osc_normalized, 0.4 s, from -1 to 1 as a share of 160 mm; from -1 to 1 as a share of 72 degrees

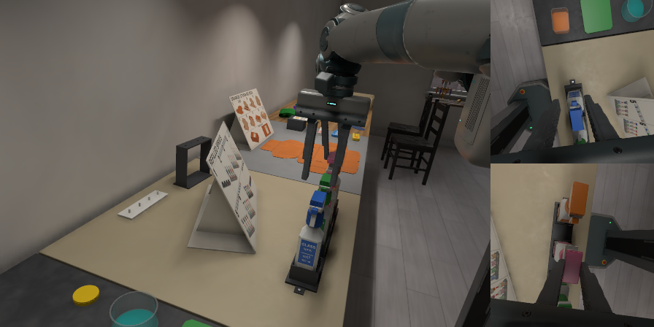R 442 34 259, -18 -10 -98, -98 2 18, 28. L 439 357 311, 0 0 -100, 100 0 0, 45. Base. Camera 376 998 563, 31 -88 -36, -93 -36 9

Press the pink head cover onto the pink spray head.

[0.006, -0.007, -0.081, -0.002, 0.002, -0.012, 0.72, 0.000, 0.000, 0.000, 0.000, 0.000, 0.000, 0.30, 0.000, 0.000, 0.000]
